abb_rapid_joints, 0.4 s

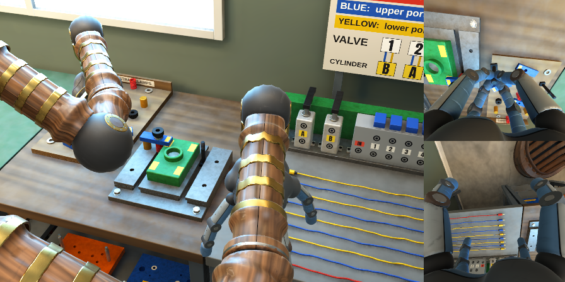R joints 46 67 -90 111 68 -98 -27, 620 -163 223, 0 0 -100, 0 100 0, 195, tips 0 -110 179, 109 0 179, 0 109 179, -109 0 179. L joints -46 59 110 132 -54 -97 -78, 414 410 147, 0 1 -100, -98 -19 0, 5, tips 0 11 178, 12 -1 178, 0 -13 178, -12 0 178. Torso joints 516. Base. Camera 328 -757 952, 25 75 -61, 94 -34 -3
T_ROB_R: MoveAbsJ [46.3,66.8,-90.2,110.7,68.0,-97.9,-27.2], vmax, fine, tool0;
T_ROB_R: g_MoveTo 195.4;
T_ROB_R: Set_thumb [0.0,-109.6,178.9];
T_ROB_R: Set_index [109.4,0.0,179.0];
T_ROB_R: Set_middle [0.0,109.4,179.0];
T_ROB_R: Set_ring [-109.4,0.0,179.0];
T_ROB_L: MoveAbsJ [-46.1,59.0,109.9,132.2,-54.0,-97.1,-78.1], vmax, fine, tool0;
T_ROB_L: g_MoveTo 4.6;
T_ROB_L: Set_thumb [0.0,11.1,178.0];
T_ROB_L: Set_index [12.2,-0.5,178.1];
T_ROB_L: Set_middle [0.3,-13.1,177.7];
T_ROB_L: Set_ring [-12.0,0.2,178.1];
Set_torso [516.0];
Set_base [0.0,0.0,0.0];

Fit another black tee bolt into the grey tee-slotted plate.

T_ROB_R: MoveAbsJ [46.3,66.8,-90.1,110.7,68.0,-97.9,-27.1], vmax, fine, tool0;
T_ROB_L: MoveAbsJ [-61.4,64.5,113.8,134.3,-55.8,-92.3,-70.3], vmax, fine, tool0;
T_ROB_L: g_MoveTo 0.0;
T_ROB_L: Set_thumb [0.0,-11.8,162.1];
T_ROB_L: Set_index [-21.2,0.4,152.7];
T_ROB_L: Set_middle [0.3,18.9,153.8];
T_ROB_L: Set_ring [21.3,0.0,152.7];
Set_torso [515.1];
